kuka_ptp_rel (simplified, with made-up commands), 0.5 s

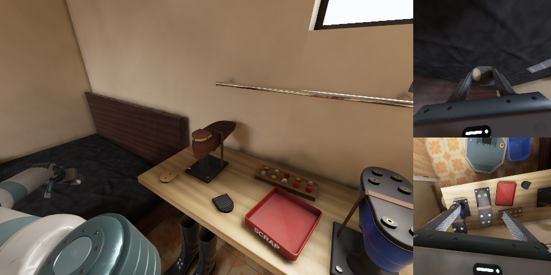R joints 153 -3 -128 59 -20 100 -135, 522 34 1170, 0 0 -100, 0 100 0, 128. L joints 107 131 -114 56 85 -31 2, -47 1074 599, 21 66 -72, -95 30 0, 62. Torso joints 454. Base. Head 54 26. Camera 105 78 1210, 53 72 -44, 81 -59 0

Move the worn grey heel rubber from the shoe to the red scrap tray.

R: PTP_REL {A1 -0.04, A2 -0.09, A3 0.00, A4 -0.13, A5 0.01, A6 0.06, A7 0.00}
L: PTP_REL {A1 -16.56, A2 4.30, A3 13.31, A4 17.90, A5 0.21, A6 -11.05, A7 10.31}
L: GRIP(52.1)
